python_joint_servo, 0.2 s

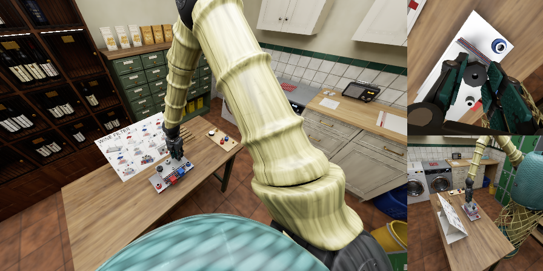R joints 131 -3 14 113 154 20 84, 653 -77 148, 0 0 -100, -74 -67 0, 31. Torso joints 821. Base. Camera 125 -31 812, 66 -27 -70, -38 -92 0
arm.servo_j([2.278, -0.057, 0.252, 1.970, 2.696, 0.352, 1.461])
arm.gripper.move(0.031)
torso.move(0.821)
base.move(0.000, 0.000, 0.000)

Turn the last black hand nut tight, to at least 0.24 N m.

arm.servo_j([2.282, -0.057, 0.252, 1.972, 2.699, 0.354, 1.467])
arm.gripper.move(0.046)
